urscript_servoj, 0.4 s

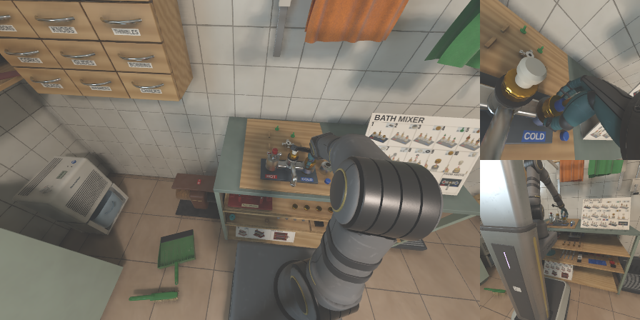R joints -20 9 -29 121 -24 18 41, 489 -77 853, -1 1 -100, 89 -46 -1, 47, tips 13 9 104, 17 69 106, 3 69 105. Torso joints 438. Base. Camera 16 166 1405, 63 6 -77, 9 -100 0
servoj([-0.3487, 0.1637, -0.5014, 2.1137, -0.4221, 0.3073, 0.7224])
rq_move(106)
set_thumb([0.013, 0.009, 0.104])
set_index([0.017, 0.069, 0.106])
set_middle([0.003, 0.069, 0.105])
set_torso([0.438])
set_base([0.000, 0.000, 0.0000])

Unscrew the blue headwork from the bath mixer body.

servoj([-0.6694, 0.4337, -0.7346, 1.8484, -0.4522, 0.8449, 1.6077])
set_thumb([0.013, 0.010, 0.104])
set_base([0.000, 0.000, 0.0003])
